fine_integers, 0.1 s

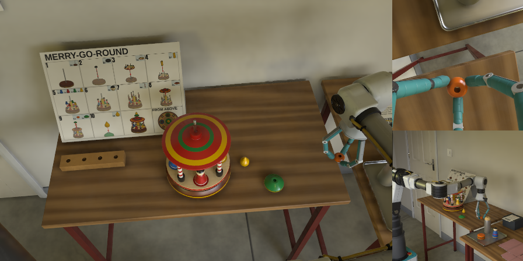R 431 -626 60, 0 0 -100, -61 79 0, 25, tips 0 -19 199, 15 9 199, -16 10 199. Base. Camera -40 -152 979, 58 -7 -81, -18 -98 -4
43101,-62596,6010,-10206,29682,-10,2471,0,-1946,19876,1549,947,19898,-1592,972,19869,0,0,0

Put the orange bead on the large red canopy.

43696,-58996,12014,-10215,29714,29,987,0,-948,19585,333,144,19425,-318,243,19456,-9,2,-2
